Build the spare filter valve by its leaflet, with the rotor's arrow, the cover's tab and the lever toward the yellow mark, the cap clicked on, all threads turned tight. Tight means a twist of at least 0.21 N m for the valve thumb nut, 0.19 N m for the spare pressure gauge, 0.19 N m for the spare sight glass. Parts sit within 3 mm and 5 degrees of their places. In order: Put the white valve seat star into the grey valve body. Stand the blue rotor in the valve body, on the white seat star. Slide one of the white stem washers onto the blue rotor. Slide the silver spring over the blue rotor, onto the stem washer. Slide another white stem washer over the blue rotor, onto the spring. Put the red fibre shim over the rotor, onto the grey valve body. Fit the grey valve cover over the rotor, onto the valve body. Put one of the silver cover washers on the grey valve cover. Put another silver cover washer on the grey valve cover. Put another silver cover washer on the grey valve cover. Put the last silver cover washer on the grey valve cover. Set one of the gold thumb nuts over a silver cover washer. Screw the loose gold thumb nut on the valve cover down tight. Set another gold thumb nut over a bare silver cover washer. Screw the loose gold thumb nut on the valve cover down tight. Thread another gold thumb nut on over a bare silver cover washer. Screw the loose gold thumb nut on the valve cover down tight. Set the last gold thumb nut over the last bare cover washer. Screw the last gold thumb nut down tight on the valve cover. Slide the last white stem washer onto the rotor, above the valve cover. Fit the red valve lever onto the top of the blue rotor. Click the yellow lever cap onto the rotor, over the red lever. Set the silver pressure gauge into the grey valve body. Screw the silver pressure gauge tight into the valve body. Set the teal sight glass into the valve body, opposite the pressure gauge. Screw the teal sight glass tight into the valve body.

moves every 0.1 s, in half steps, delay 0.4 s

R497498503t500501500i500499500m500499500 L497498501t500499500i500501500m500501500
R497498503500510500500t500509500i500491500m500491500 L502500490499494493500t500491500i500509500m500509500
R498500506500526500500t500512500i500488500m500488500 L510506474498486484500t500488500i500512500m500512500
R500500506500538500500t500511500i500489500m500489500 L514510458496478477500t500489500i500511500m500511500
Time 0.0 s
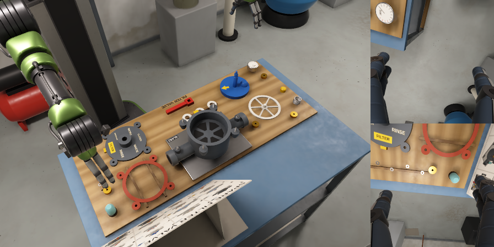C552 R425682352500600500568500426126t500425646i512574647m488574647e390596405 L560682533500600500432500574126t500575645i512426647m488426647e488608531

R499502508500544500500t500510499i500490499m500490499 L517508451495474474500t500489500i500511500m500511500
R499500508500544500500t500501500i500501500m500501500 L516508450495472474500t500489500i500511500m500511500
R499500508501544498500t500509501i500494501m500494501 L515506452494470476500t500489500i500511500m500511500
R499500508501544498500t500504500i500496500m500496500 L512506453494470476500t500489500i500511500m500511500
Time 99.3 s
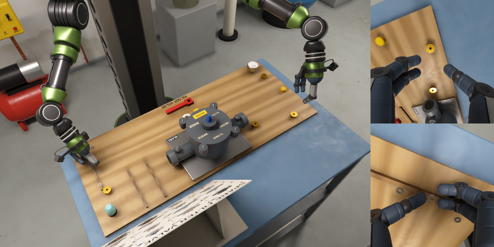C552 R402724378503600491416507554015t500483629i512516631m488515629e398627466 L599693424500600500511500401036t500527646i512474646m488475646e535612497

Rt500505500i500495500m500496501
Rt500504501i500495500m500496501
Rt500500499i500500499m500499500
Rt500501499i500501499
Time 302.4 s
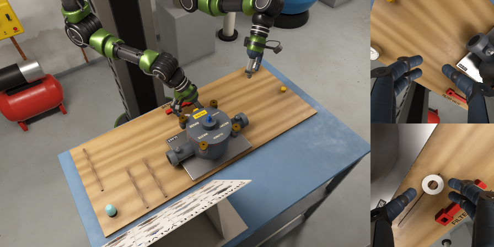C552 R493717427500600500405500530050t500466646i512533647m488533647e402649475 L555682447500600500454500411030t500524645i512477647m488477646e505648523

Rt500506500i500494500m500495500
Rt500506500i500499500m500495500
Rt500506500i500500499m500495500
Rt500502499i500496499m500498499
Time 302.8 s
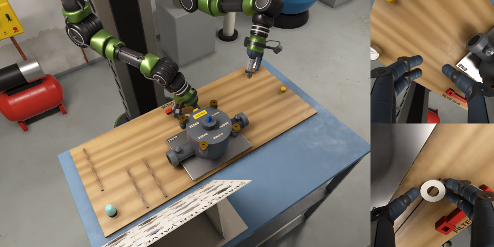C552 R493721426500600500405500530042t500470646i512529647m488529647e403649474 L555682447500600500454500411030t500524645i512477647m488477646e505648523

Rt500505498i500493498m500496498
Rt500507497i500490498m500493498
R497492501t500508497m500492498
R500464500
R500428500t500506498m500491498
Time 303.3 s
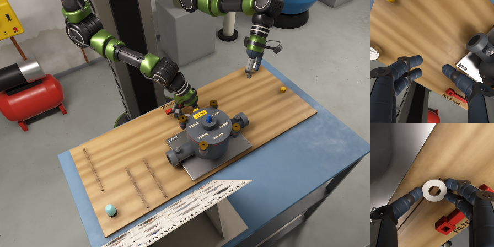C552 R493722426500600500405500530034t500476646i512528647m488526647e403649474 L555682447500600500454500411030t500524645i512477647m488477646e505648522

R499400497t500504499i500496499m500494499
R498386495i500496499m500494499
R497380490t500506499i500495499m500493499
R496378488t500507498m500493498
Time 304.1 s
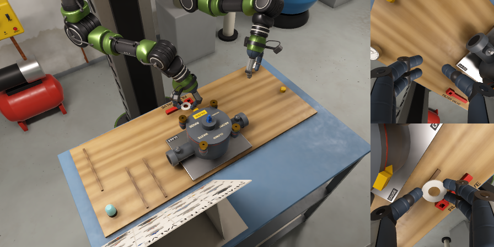C552 R493700425500600500405500530031t500477645i512525646m488525647e402649475 L555682447500600500454500411030t500524645i512477647m488477646e505648522

R494402433
R503412422t500506499i500496499
R525426417t500505499i500497499m500495499
R551444421
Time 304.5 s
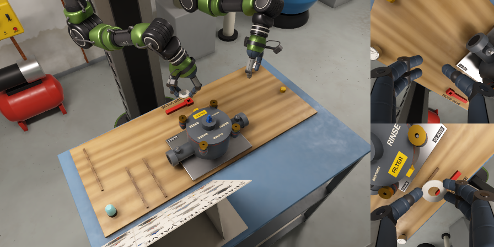C552 R492679420500600500405500530031t500477645i512524647m488525646e406649472 L555682447500600500454500411030t500524645i512477647m488477646e505648522

R575474435
R590506452
R579548469t500506498i500496499m500494498
R559580483t500507498i500495499m500493498
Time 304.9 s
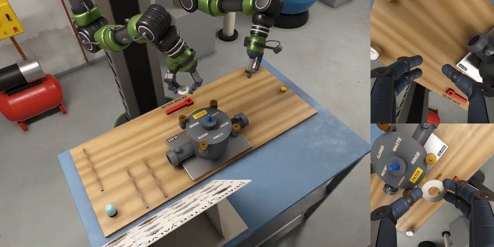C552 R493662407500600500405500530031t500476645i512524647m488525646e417646461 L555682447500600500454500411030t500524645i512477647m488477646e505648523

R532592491t500508498
R512584496
R502556501
hold
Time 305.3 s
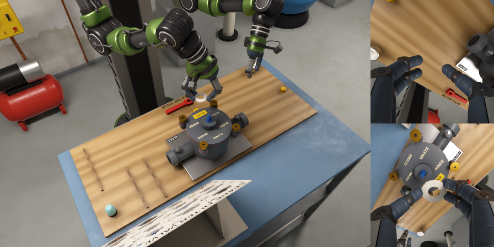C552 R508662397499600501405499530031t500476645i512525646m488525646e430641452 L555682447500600500454500411030t500524645i512477647m488477646e504648523

Rt500505499i500497500m500495499
hold
Ri500497499
R497502501
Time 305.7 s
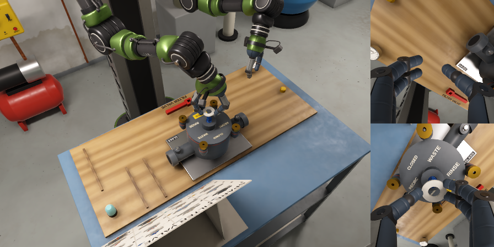C552 R513677395499600500405499530031t500477645i512524647m488525646e430641452 L555682447500600500454500411030t500524645i512477647m488477646e504648523

R500516500
R501532498501500503500
R501540498
R500536500
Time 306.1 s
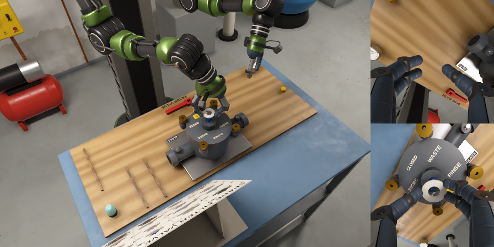C552 R513678395500600500405500530032t500476645i512525647m488525646e430641453 L555682447500600500454500411030t500524645i512477647m488477646e504648523

R499524502
hold
hold
R497500501
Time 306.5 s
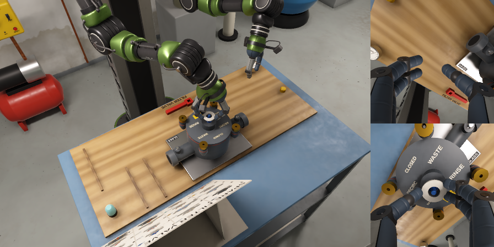C552 R513683395499600501405498530032t500476645i512525646m488525646e430641453 L555682447500600500454500411030t500524645i512477647m488477646e504648523

hold
hold
Rt500503499i500498500m500497499
R497498501t500501500i500499500m500499500
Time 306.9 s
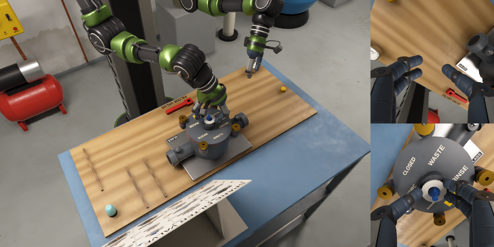C552 R513686395498600501405498530032t500476645i512525646m488525646e430641453 L555682447500600500454500411030t500524645i512477647m488477646e504648523

Rt500499500i500501500m500501500
R497494501t500497500i500503500m500503500
R497478501t500496500i500504500m500504500
R497462501t500493500i500506500m500505500
R497454501i500503500m500503500
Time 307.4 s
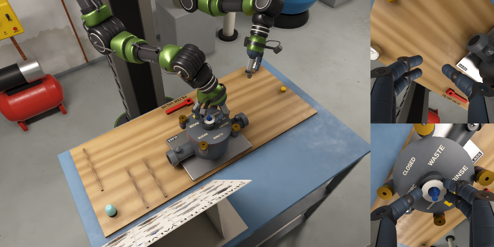C552 R513686395498600501405498530032t500476645i512525646m488526646e430641453 L555682447500600500454500411030t500524645i512477647m488477646e504648523

R497456501i500502500
R499470502
hold
hold
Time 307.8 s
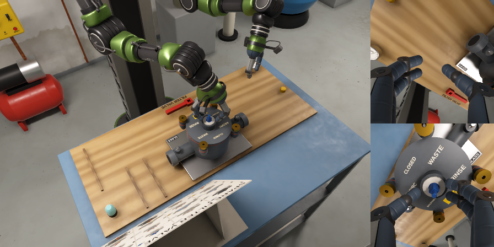C552 R513682395499600501405498530041t500472646i512529647m488529646e430641453 L555682447500600500454500411030t500524645i512477647m488477646e504648523

hold
R497498501
R497488501e503488497 L497488501e501490498
R497472501e503472497 L497472501e501474498
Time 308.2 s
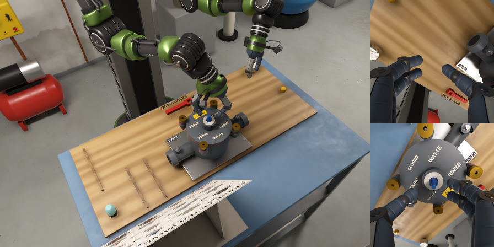C552 R513677395499600500405499530046t500468646i512531647m488531646e431641452 L555682447500600500454500411030t500524645i512477647m488477646e504648523

R497454501e503456497 L497454501e503458497
R497444501e503448497 L497444501e503450497
R497442501e503446497 L497440501e503448497
R497448501e503448497 L497448501e503448499
R497462501e501456498 L497464501e500456500
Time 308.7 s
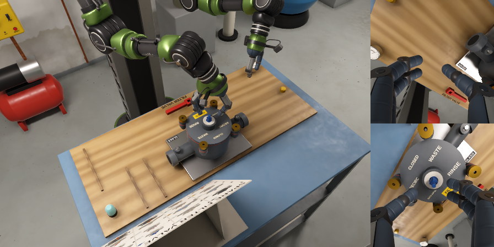C552 R513675395498600501405498530046t500468646i512531647m488531646e431639452 L555680447500600500454500411030t500524645i512477647m488477646e504646523

hold
L499494502
hold
hold
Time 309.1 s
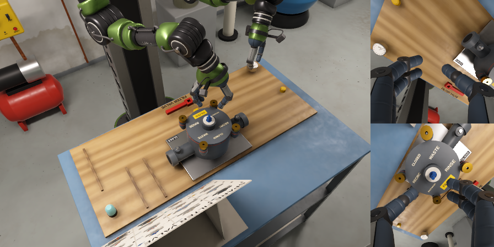C552 R513665395498600501405498530046t500468646i512531647m488531646e431630452 L555670447500600500454500411030t500524645i512477647m488477646e505637522

hold
R479508487500506500500t500503500i500497500m500498500 L470512499500496500500t500503500i500497500m500497500
R460518471500512500500i500498500 L443530497500494500500t500511500i500489500m500489500
R434530454500518500500t500512497i500491498m500491498 L413548496500492500500t500512500i500488500m500488500
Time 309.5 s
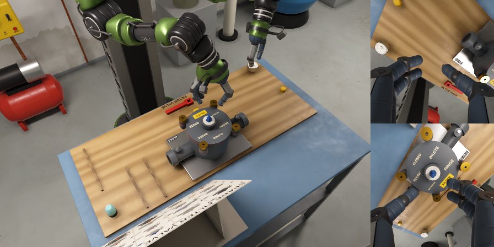C552 R513663395499600501405498530046t500468646i512531647m488531646e431627452 L555668447500600500454500411030t500524645i512477647m488477646e504634523

R420538442500522500500t500503500i500498500m500498500 L396556495500492500500i500491500m500491500
R411542436498524499500t500510497i500492498m500492498 L386562493498492499500
R410544434498524499500t500497501i500502501m500501501 L385564493498490499500
R408546433498526499500i500502501 L386566493500490500500
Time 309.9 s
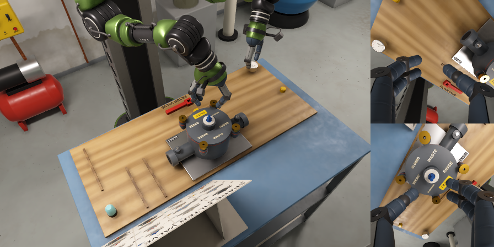C552 R511664393498600501406498533043t500470646i512529647m488530646e429627452 L551670446500600500455500411037t500528645i512474647m488474647e502634525

R408546433500526500500 L388566494500490500500
R410546434500526500500 L388566494499490502500
R410544434497526501500 L386566495497490501500
R410544434497526501500 L386566495497490501500
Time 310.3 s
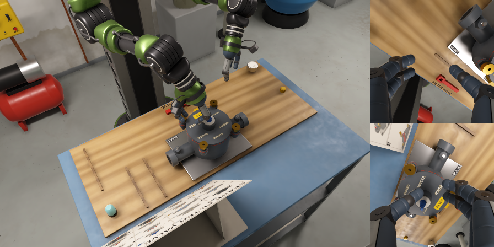C552 R496672382499600501411499546029t500478644i512523645m488524645e422629452 L532682445500600500460500408054t500536645i512465647m488465647e494635535

R408544433497526501500 L386566495497492501500
R410544434498526499500 L388566494497490501500
R411544432498526499500 L391566493499490502500
R411544432498526499500 L403560494499492502500
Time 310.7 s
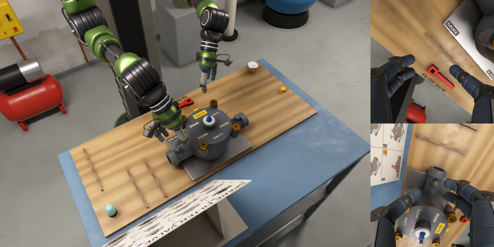C552 R479680369499600501420499560036t500473645i512526647m488526646e417630451 L511694443500600501466501406054t500536645i512465647m488465647e492634542

R410544434499526502500 L422552495499494502500
R409546436499526502500 L452534500
R410544434497526501500 L478514500
R411546436498526499500 L495502502
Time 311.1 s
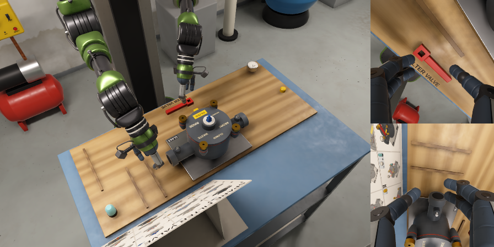C552 R463689356500600501431499573036t500473645i512526647m488526646e414629447 L491706442501600500472501404054t500536645i512465647m488465647e495634544

R413544437498524499500
R425542444497522501500
R440536457497518501500
R465522475499512502500
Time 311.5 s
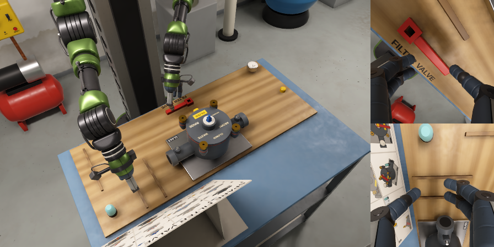C552 R447698344500600501444499583036t500473645i512526647m488526646e412627439 L481714441500600501475501403054t500536645i512465647m488465647e496635541

R482508491
hold
hold
hold
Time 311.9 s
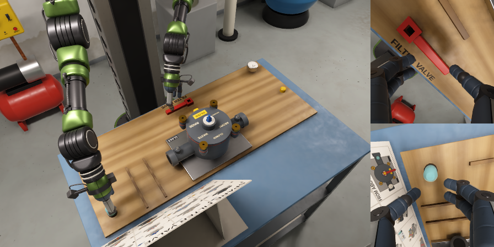C552 R433706333500600501457499590036t500473645i512526647m488526646e409622429 L480713441500600500475500403054t500536645i512465647m488465647e496635541

hold
hold
R504498501
L502500501
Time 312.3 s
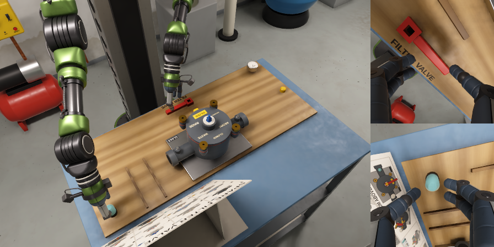C552 R430707331500600501459499591036t500473645i512526647m488526646e409621427 L480713441500600500475500403054t500536645i512465647m488465647e496635541

R503498503
hold
hold
hold
L501516503
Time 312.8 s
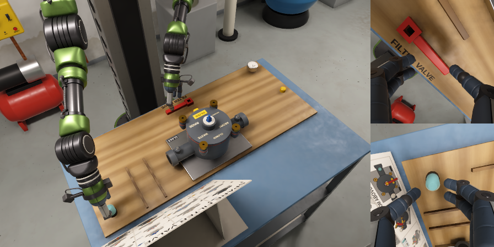C552 R431707331500600501459499591036t500473645i512526647m488526646e409621427 L481713441500600500475500403054t500536645i512465647m488465647e496635541

L499532502
L499542502
L499538504498504499500
L502526505498526499500
L501514507500552500500
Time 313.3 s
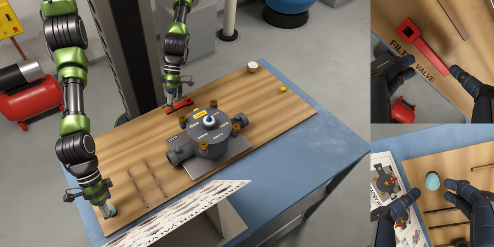C552 R431707332500600501459499591036t500473645i512526647m488526646e409621427 L481715441500600500475500403054t500536645i512465647m488465647e496635541

L502504505500570500500
L501500503499576502500
L501498503497578501500
L503498503497578501500
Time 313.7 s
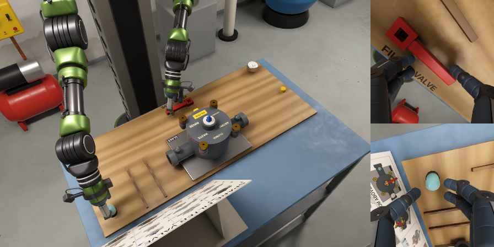C552 R431707331500600501459499591036t500473645i512526647m488526646e409621427 L481722442500600500466500406054t500536645i512465647m488465647e496635539

L504498501500578500500
L504498501500568500500
L501498503500524500500
L499500502500472500500
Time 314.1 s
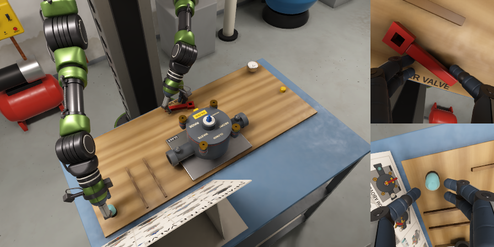C552 R431707332500600501459499591036t500473645i512526647m488526646e409621427 L481722442500600500427500432055t500537645i512464647m488465647e495635536

L497500501500438500500
L497498501500424500500
L497498501500422500500
L498500499500422500500
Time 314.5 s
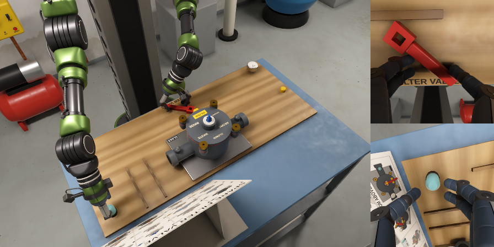C552 R431707331500600501459499591036t500473645i512526647m488526646e409621427 L481722442500600499409500459055t500537645i512464647m488465647e495635531

L497498497498424499500
L501498496497428501500t500496500i500504500m500504500
L525498493497450501500t500495500i500505500m500505500
L546498488i500505500m500505500
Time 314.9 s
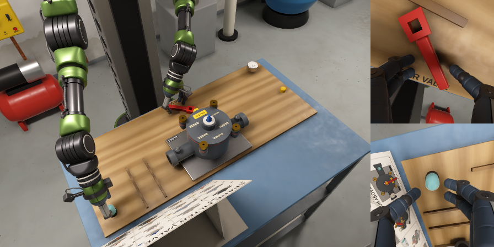C552 R431707332500600501459499591036t500473645i512526647m488526646e409621427 L481722442500600501439501421055t500537645i512464647m488465647e495635536

L542498491t500495500i500505500m500505500
L523498496t500495500i500505500m500505500
Lt500499500i500501500m500501500
Lt500494499i500505499m500505499
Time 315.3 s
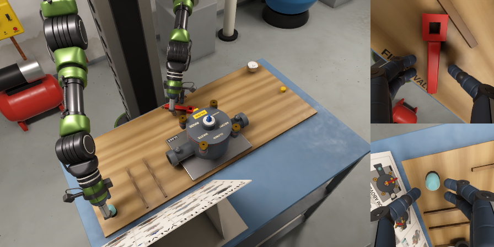C552 R431707331500600501459499591036t500473645i512526647m488526646e409621427 L483722441500600500474500404048t500533645i512468647m488468647e496635538

Lt500498500i500502500m500502500
Lt500495499i500505499m500504499
Lt500501500i500500501m500500501
Lt500496500i500505500m500504500
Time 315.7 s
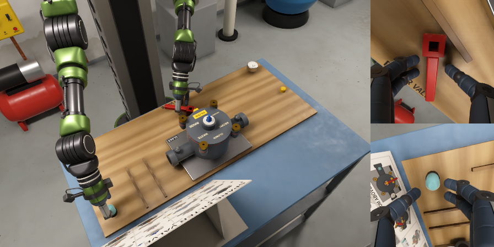C552 R431707331500600501459499591036t500473645i512526647m488526646e409621427 L488722439500600500475500403040t500529645i512472647m488472647e495635537

L499500504t500497501
L496502505i500505500m500505500
Lt500496500i500505500m500505500
Lt500495500i500505500m500504500
Lt500495500i500505500m500505500
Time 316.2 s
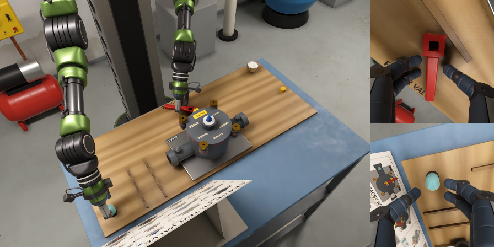C552 R431707332500600501459499591036t500473645i512526647m488526646e409621427 L488722439500600500475500403031t500525645i512476647m488476647e495635537

Lt500496500i500505500m500505500
Lt500495500i500505500m500505500
Lt500495500i500506500m500505500
Lt500501500m500500499
